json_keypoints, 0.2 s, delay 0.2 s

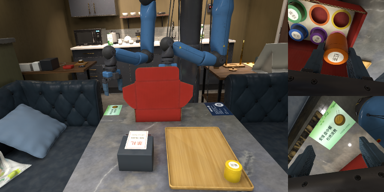R 420 -270 872, 0 0 -100, -98 17 0, 94. L 328 38 909, 20 12 -97, -50 87 1, 47. Base. Camera 1155 418 1226, -78 -51 -37, -53 85 -5
{"right": {"points": [419.9, -270.7, 991.5, 476.2, -280.1, 871.5, 363.9, -260.3, 871.5]}, "left": {"points": [304.1, 23.9, 1025.5, 311.1, 67.6, 909.0, 344.4, 9.2, 908.5]}, "base": [0.0, 0.0, 0.000]}

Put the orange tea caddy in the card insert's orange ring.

{"right": {"points": [420.2, -270.9, 991.3, 476.5, -280.2, 871.3, 364.2, -260.4, 871.3]}, "left": {"points": [314.4, -35.2, 998.8, 323.8, 6.6, 882.3, 355.5, -48.3, 882.4]}, "base": [0.1, 0.1, 0.000]}
